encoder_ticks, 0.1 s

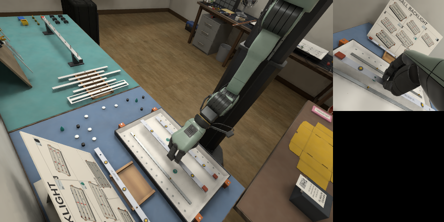R joints -4 4 120 -9 -84 12, 590 25 871, 7 -1 -100, 98 -17 7, 0, tips 20 48 147, 30 64 149, 8 68 150, -13 52 68. Torso joints 623. Base. Camera 975 104 1469, -63 -32 -70, -63 74 23
1997,2095,3409,1944,1093,2184,0,20,48,147,30,64,149,8,68,150,-13,52,68,623,0,0,2048

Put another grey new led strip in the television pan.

1993,2072,3438,1942,1079,2186,0,21,54,146,29,64,148,8,64,148,-13,51,69,623,0,0,2048
